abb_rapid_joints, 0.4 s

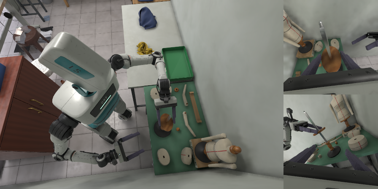R joints -14 31 -8 127 -99 40 -10, 416 -72 949, 54 82 -18, 56 -52 -65, 128. L joints 54 52 -43 120 -107 70 7, 505 116 1037, 46 -54 -71, -77 -64 -1, 82. Torso joints 379. Base. Camera 487 -127 1950, -22 33 -92, 85 52 -2
T_ROB_R: MoveAbsJ [-14.1,30.9,-8.1,126.8,-98.5,40.2,-10.5], vmax, fine, tool0;
T_ROB_R: g_MoveTo 128.0;
T_ROB_L: MoveAbsJ [54.4,51.7,-43.5,120.5,-106.7,70.1,6.9], vmax, fine, tool0;
T_ROB_L: g_MoveTo 81.9;
Set_torso [379.2];
Set_base [0.0,0.0,0.0];

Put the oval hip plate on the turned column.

T_ROB_R: MoveAbsJ [-14.1,30.9,-8.1,126.8,-98.5,40.2,-10.4], vmax, fine, tool0;
T_ROB_L: MoveAbsJ [44.9,52.6,-46.7,119.4,-113.8,61.2,3.9], vmax, fine, tool0;
T_ROB_L: g_MoveTo 72.0;
